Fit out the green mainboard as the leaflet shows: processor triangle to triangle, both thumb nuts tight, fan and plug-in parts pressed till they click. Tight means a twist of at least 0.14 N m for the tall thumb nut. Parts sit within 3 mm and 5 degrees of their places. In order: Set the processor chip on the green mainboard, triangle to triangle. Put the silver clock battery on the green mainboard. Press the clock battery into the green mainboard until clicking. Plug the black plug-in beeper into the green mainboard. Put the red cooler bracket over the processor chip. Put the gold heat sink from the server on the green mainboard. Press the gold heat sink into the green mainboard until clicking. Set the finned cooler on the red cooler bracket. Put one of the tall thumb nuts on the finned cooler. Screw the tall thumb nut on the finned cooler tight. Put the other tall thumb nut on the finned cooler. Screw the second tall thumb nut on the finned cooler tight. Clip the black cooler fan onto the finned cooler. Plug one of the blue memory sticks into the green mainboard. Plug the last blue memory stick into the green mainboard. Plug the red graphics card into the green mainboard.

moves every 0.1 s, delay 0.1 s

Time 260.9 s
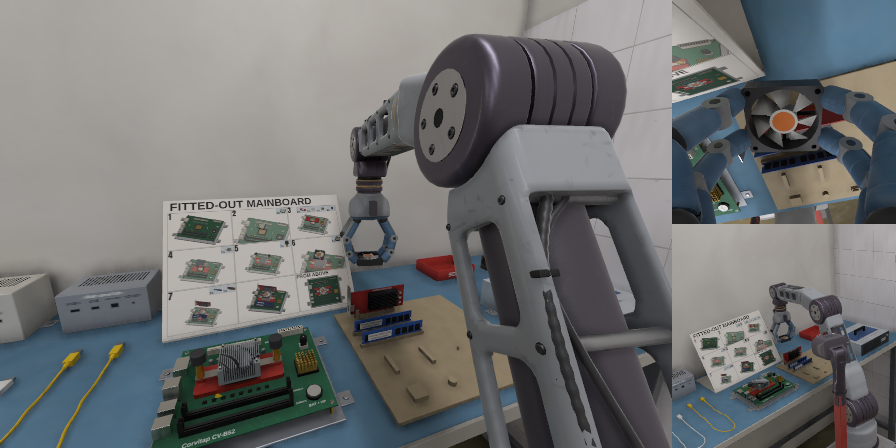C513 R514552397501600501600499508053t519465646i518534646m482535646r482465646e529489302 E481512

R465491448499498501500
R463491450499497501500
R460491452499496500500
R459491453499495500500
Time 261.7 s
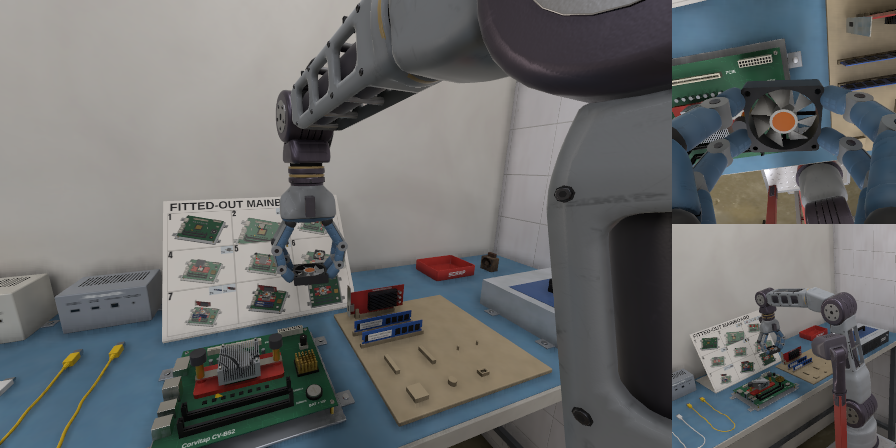C513 R481545359500600501598500520053t519465646i518534646m482535646r482465646e528482275 E481512

R452498460499492501500
R454506461499492501500
R462524469499494500500
R473539479500496500500
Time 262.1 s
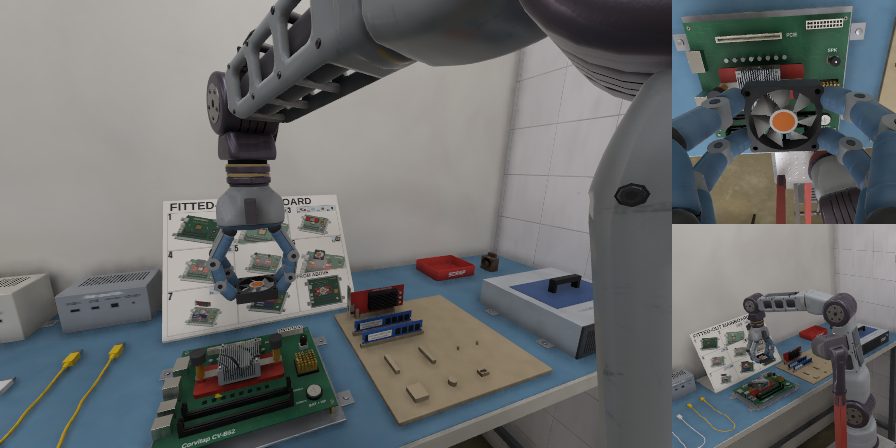C513 R463547344500600501595500530053t519465646i518534646m482535646r482465646e526481272 E481512

R486545490
R495540497
R500525500
hold
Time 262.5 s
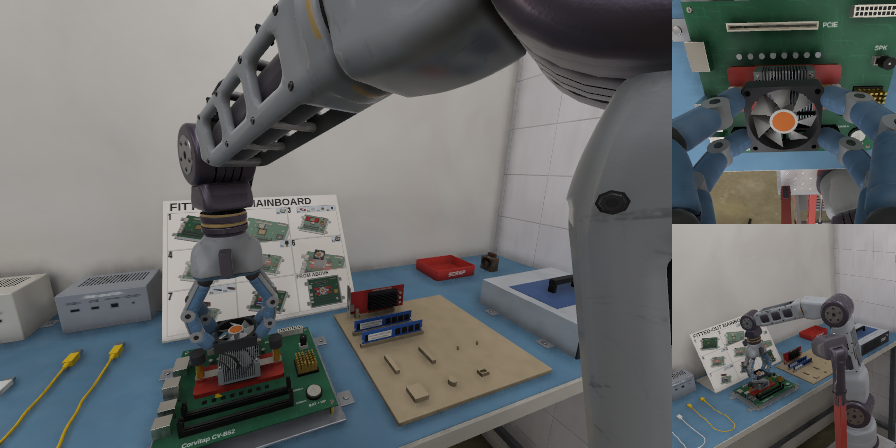C513 R459563341501600500595499531053t519465646i518534646m482535646r482465646e524482273 E481512

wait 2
R500500500
R501501500
R501502500500501500500
R501504500
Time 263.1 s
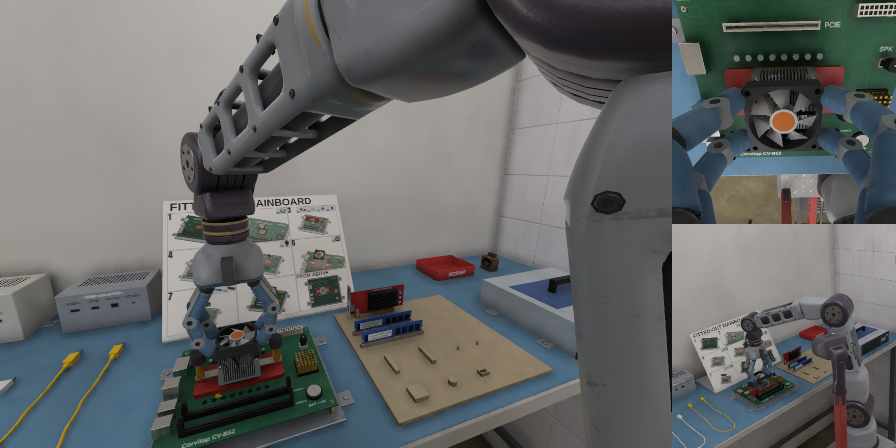C513 R460563341500600500595500531053t519465646i518534646m482535646r482465646e524482273 E481512

R500505500
R500506500
R500506500
R500506500
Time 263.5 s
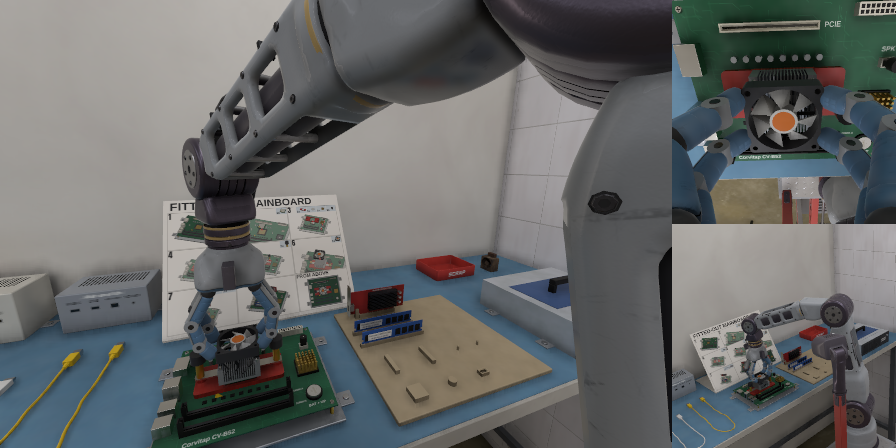C513 R460565341500600500595500531053t519465646i518534646m482535646r482465646e524482273 E481512

R500506500
R500506500
R500506500
R500504500
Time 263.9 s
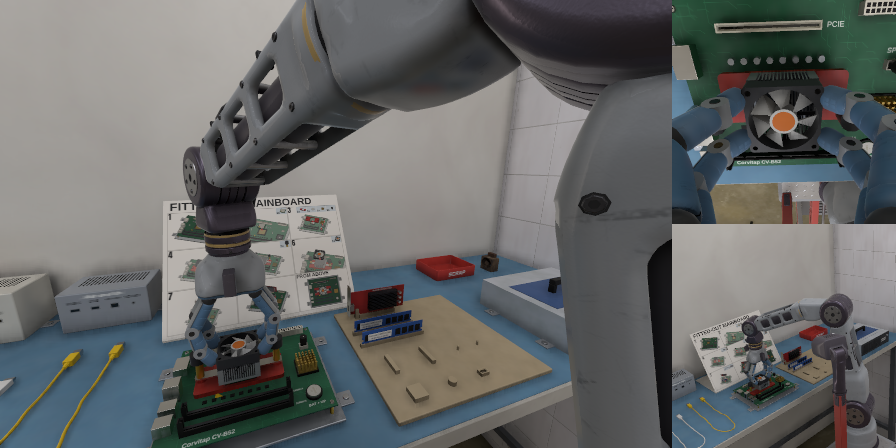C513 R460568341500600501595500531053t519465646i518534646m482535646r482465646e523482274 E481512

hold
R500500500
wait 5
R500502500
R500503500
R500504500
R500505500
R500507500
R500508500
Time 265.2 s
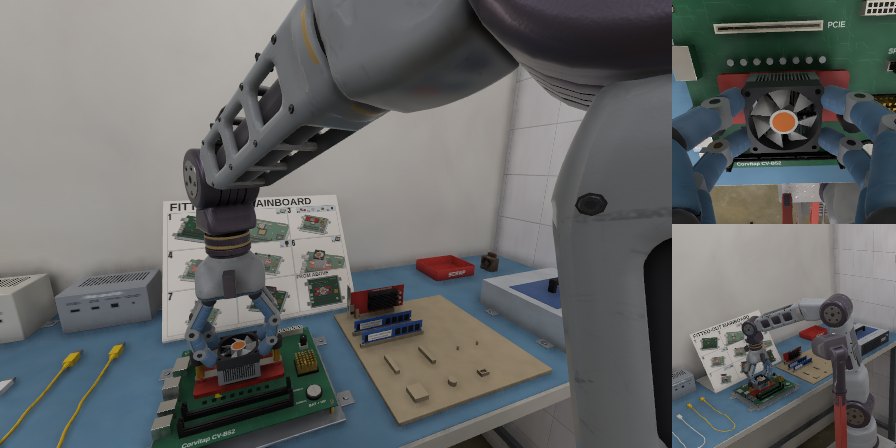C513 R460568341500600501595500531053t519465646i518534646m482535646r482465646e523482274 E481512

R500509500
R500510500
R500511500499500500500
R500511500
Rt500514497i500478495m500479496r500521496
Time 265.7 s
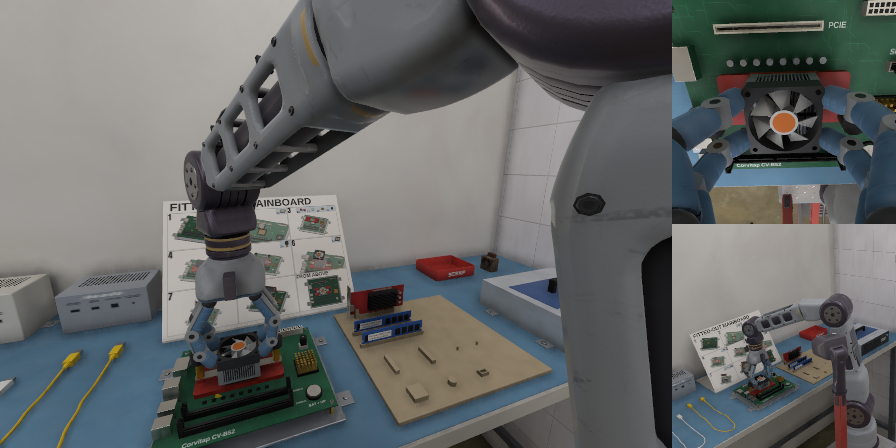C513 R460568341500600501595500531053t519465646i518534646m482535645r482465645e523482274 E481512

R500511500
Rt500515497i500476495m500478496r500522496
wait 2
R500506500t500508498i500487498m500488498r500512498
R500501500t500500499i500499500m500499500r500501500
R500501500t500499500i500501500m500501500r500499500
R500500500
R500498500t500500501i500501500m500501500
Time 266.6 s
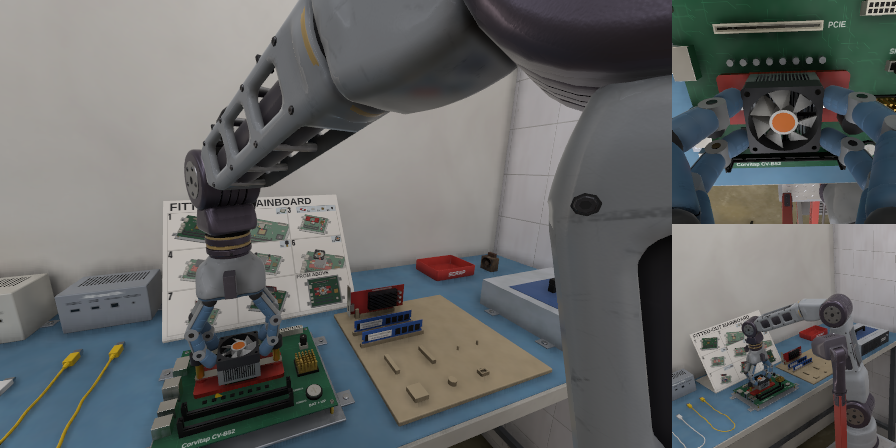C513 R460568341500600500595500531057t519463646i518536646m482536646r482463646e523482274 E481512

R500494500t500499500r500499500
R500488500t500496500i500505500m500505500r500496500
R500483500t500493500i500506500m500506500r500493500
R500480500t500495501i500506501m500505501r500494501
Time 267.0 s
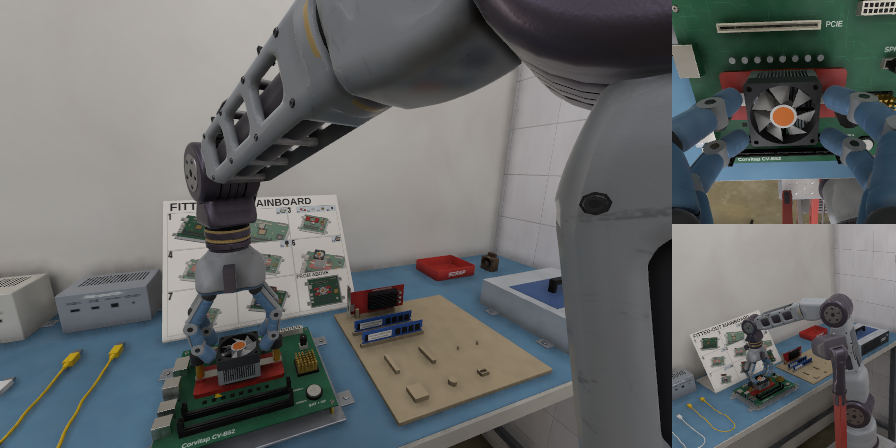C513 R460564341500600500595500531064t519459646i518540646m482540646r482460646e524482273 E481512

R500480500r500497501
R500486500
hold
hold
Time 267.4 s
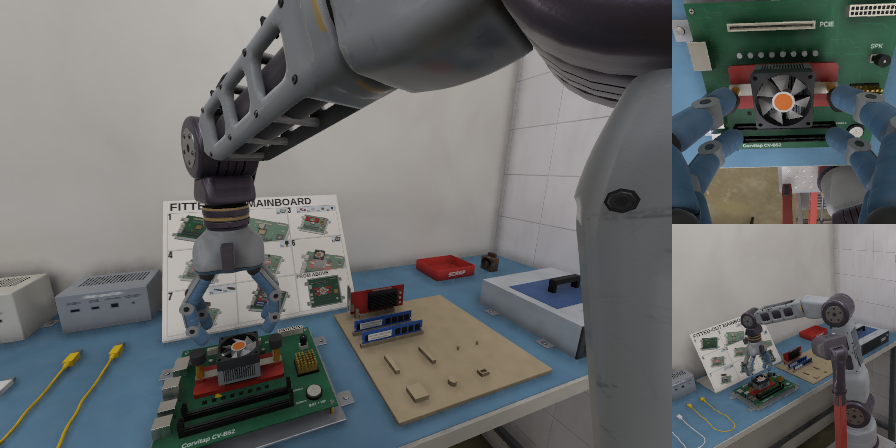C513 R460559341500600500595500531071t519457647i518543647m482543647r482457647e524482273 E481512

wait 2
R500499500
Re501506499
Re501511498
Re501514498
Re501515498
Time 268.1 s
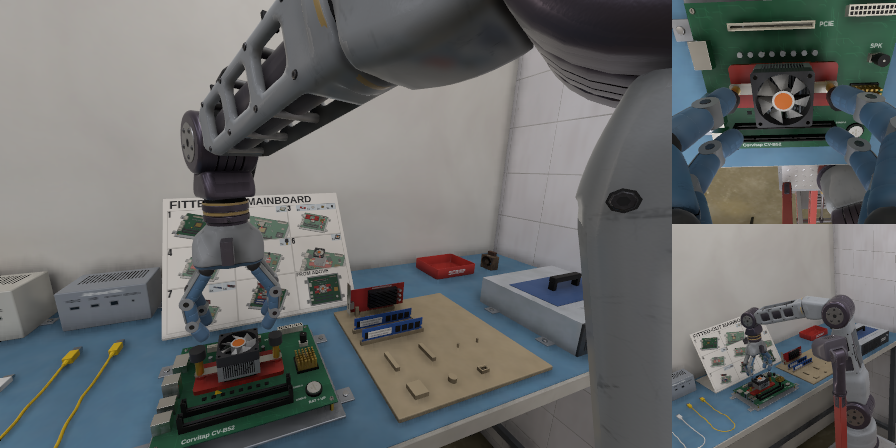C513 R460557341500600500595500531071t519457647i518543647m482543647r482457647e525484272 E481512

Re500517498
Re500520498
Re499522499
Re499523499
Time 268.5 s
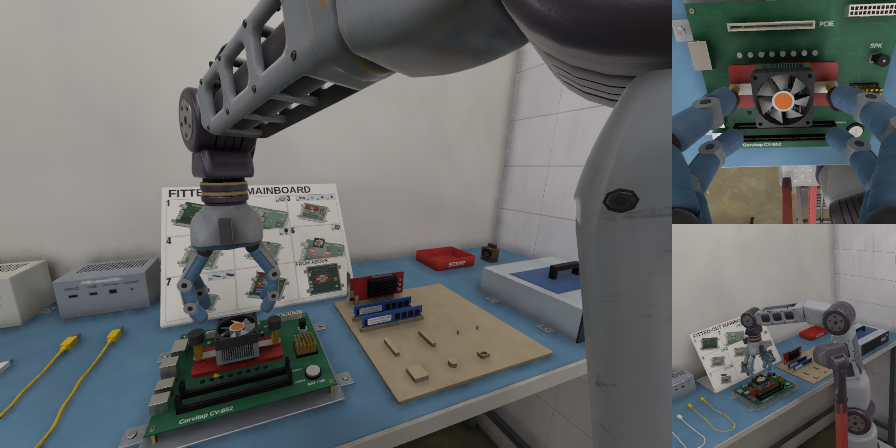C512 R460550341500600500595500532071t519457647i518543647m482543647r482457647e526484272 E481512

Re499523499
Re498523499
Re498524500
Re497524500
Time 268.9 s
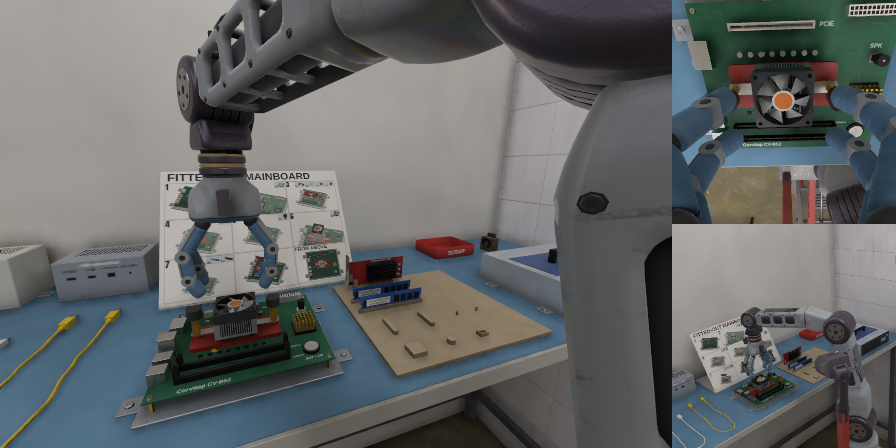C513 R459542340500600500595500532071t519457647i518543647m482543647r482457647e524486271 E481512

Re497524500
Re496524501
Re496522501
R500501500e497518501
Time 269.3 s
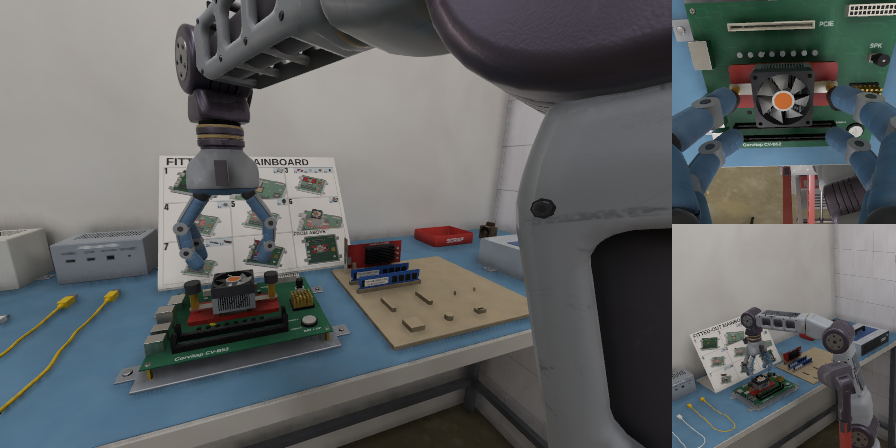C513 R462532346500600500595500532071t519457647i518543647m482543647r482457647e526485277 E481512

Re498514500
Re498511500
hold
hold
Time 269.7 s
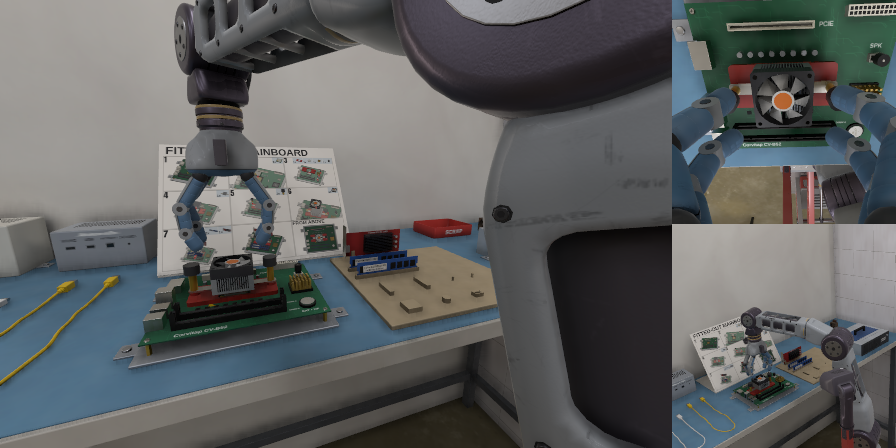C513 R461530346500600500595500531071t519457647i518543647m482543647r482457647e523488276 E481512

hold
hold
R506488503502500502500t500499500i500501500m500501500r500499500
R514478507503500504500t500496500i500504500m500505500r500495500
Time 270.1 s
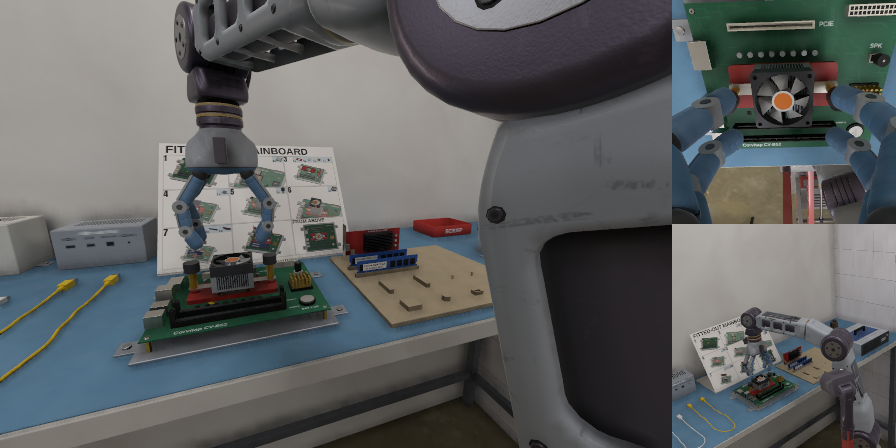C512 R459524347499600501594501533071t519456647i518543647m482543647r482457647e522482278 E481512

R525478512506500506500t500492500i500508500m500508500r500492500
R532489517508500507500t500490500i500510500m500511500r500490500
R539495520511500509500t500489500i500511500m500512500r500489500
R542501523513500510500t500489500i500512500m500512500r500488500
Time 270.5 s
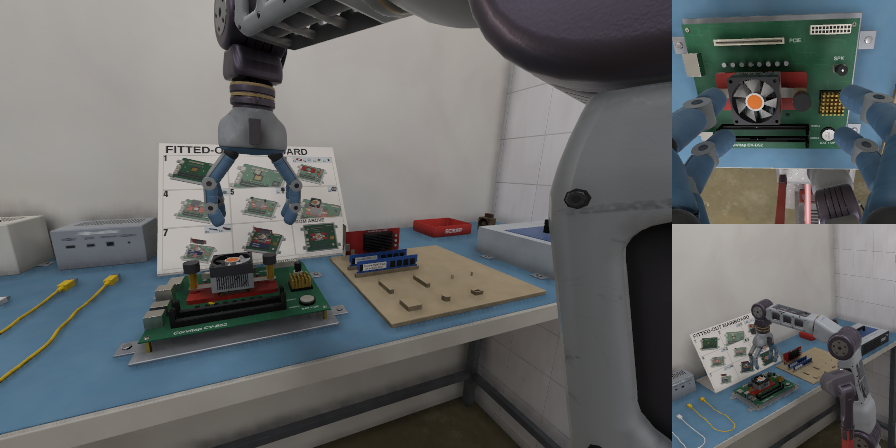C512 R471518354489599511594507533091t519446647i518553647m482553647r482447647e531480272 E481512

R544504524514500509500t500489500i500512500m500512500r500488500
R543506524515501508500t500488500i500512500m500511500r500488500
R543507523516501506500t500488499i500511499m500511499r500489499
R544507523517501505500i500511499m500511499r500489499
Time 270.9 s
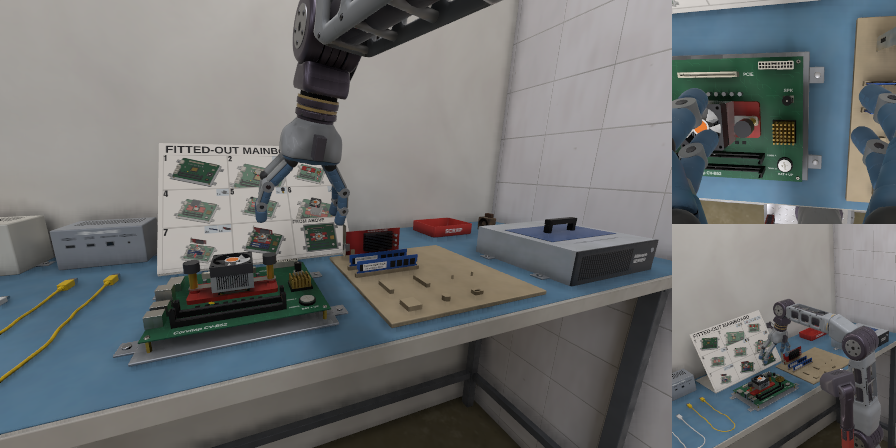C512 R488520364477593530593512534122t519431647i518568647m482568647r482432647e539479260 E481512

R543508523517501504500t500490497i500511497m500511497r500489497
R542508523517502503500t500490496i500510496m500511496r500490496
R542509523518502501500t500492496i500507496m500507496
R542511524518502500500
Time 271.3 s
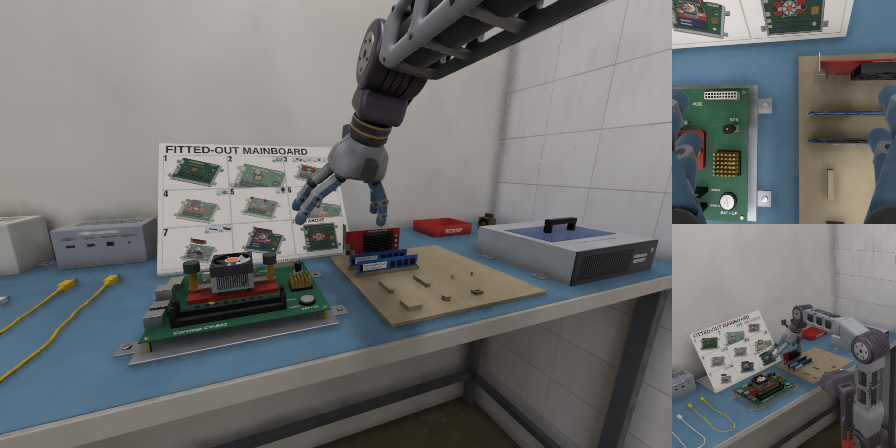C512 R505522374474582551593508535126t519419643i518580643m482581643r482420643e541480250 E481512

R539513522516502500500
R533515519514503500500
R524520514511502499500
R516522509507502499500
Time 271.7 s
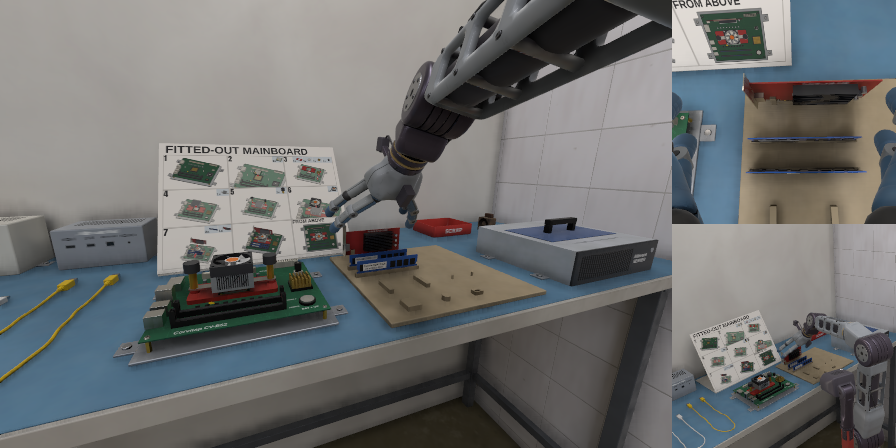C512 R518528383475570566594502533126t519418642i518582642m482582642r482419642e540480246 E481512

R508516504504501499500
hold
hold
hold
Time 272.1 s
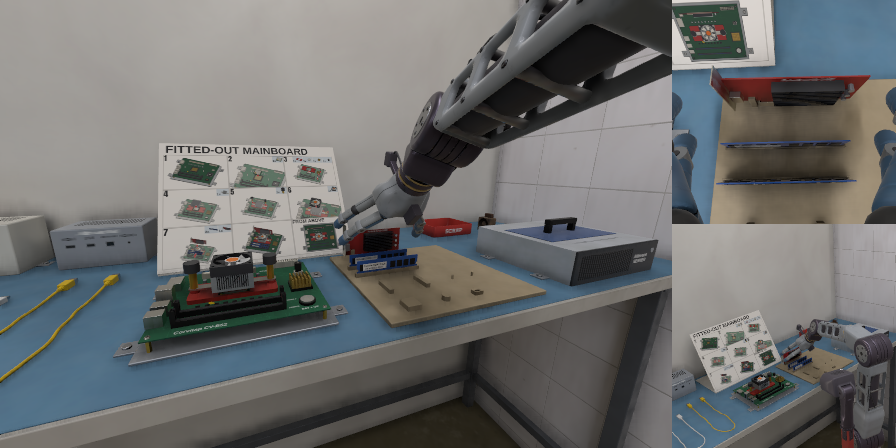C512 R521532384476568569595500532126t519418642i518582642m482582642r482419642e540480246 E481512

R499511501
R499521501499499500500
R500524501
R501517500
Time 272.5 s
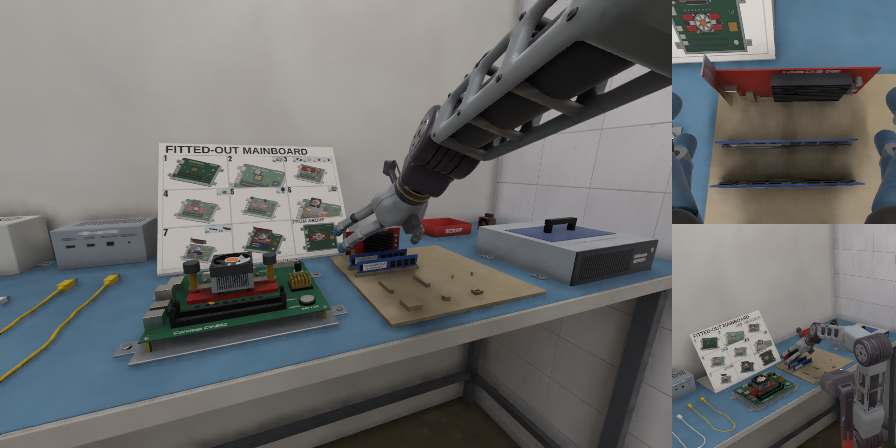C512 R520538384476569568594500533126t519418642i518582642m482582642r482418642e540480247 E481512

R500510500
hold
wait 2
Rm500486505r500511504
Rr500512504
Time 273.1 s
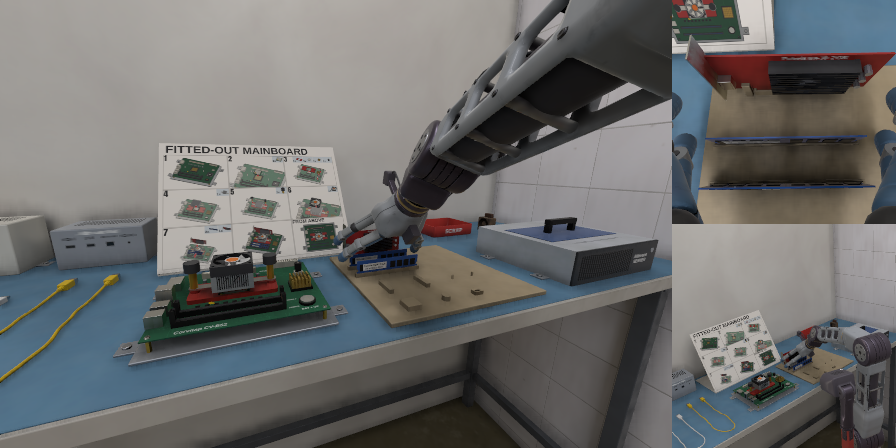C512 R520541384476569568594500533126t519418642i518582642m482582642r482419642e540480248 E481512

Rm500487504r500512503
Rm500488503r500510502
Rm500485504r500512503
Rr500517504
